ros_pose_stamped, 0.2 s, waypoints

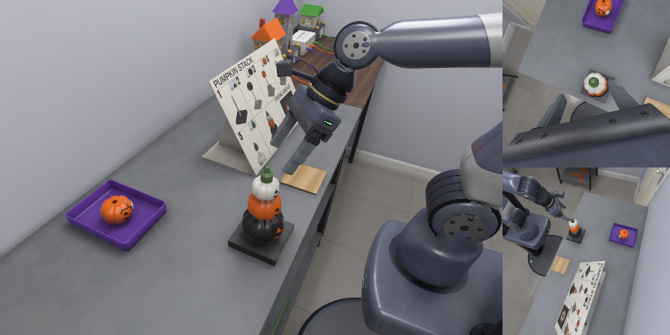R 396 86 262, 37 30 -88, 58 -81 -3, 80. Base. Camera 259 574 630, 30 -72 -63, -91 -41 3
pose: {position: {x: 0.3964, y: 0.0856, z: 0.2620}, orientation: {x: -0.924, y: -0.292, z: -0.231, w: 0.090}}
gripper: {position: 0.0798}
base: {forward: 0.0000, left: 0.0000, turn_left: 0.000}

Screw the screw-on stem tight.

pose: {position: {x: 0.3840, y: 0.0833, z: 0.2685}, orientation: {x: -0.893, y: -0.310, z: -0.303, w: 0.120}}
base: {forward: 0.0000, left: 0.0001, turn_left: 0.000}
